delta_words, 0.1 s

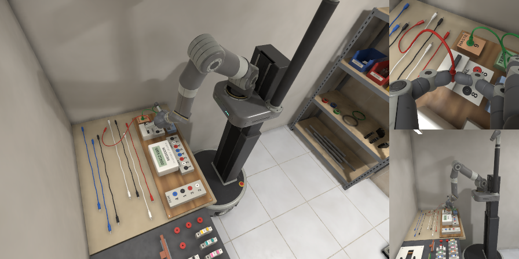R -149 960 830, -60 71 36, 61 12 79, 4, tips 0 -16 159, 30 103 173, 0 11 161, -30 95 176. Base. Camera 1952, 8 76 64, 99 -11 0

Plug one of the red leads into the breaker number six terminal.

R right 4 down 12 away 38 tipaway 11 tipleft 7 close 4t500518488i500505497m500473480r500501500 B500500500
